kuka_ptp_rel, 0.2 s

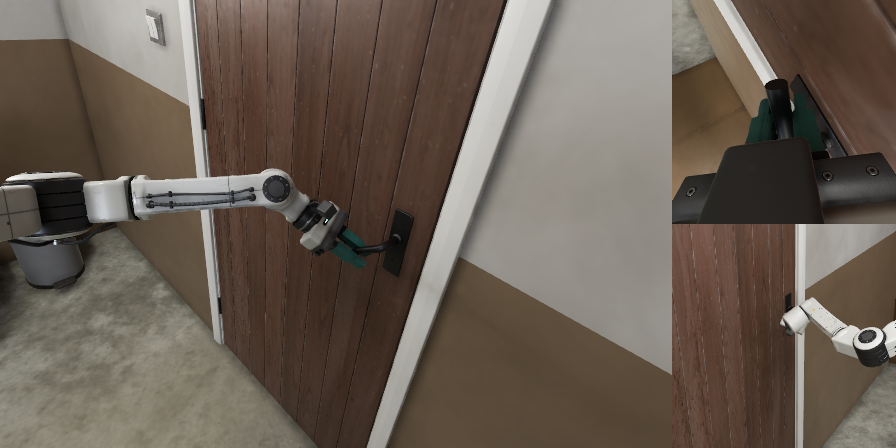R joints 46 65 81 80 86 42 62, 270 -701 965, -71 -47 -53, 30 -88 37, 21. Torso joints 464. Camera -68 -193 1442, 53 -64 -56, -72 -69 11

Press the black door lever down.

PTP_REL {A1 -1.24, A2 -0.32, A3 0.33, A4 1.67, A5 -0.29, A6 0.57, A7 0.36}
GRIP(0.0)
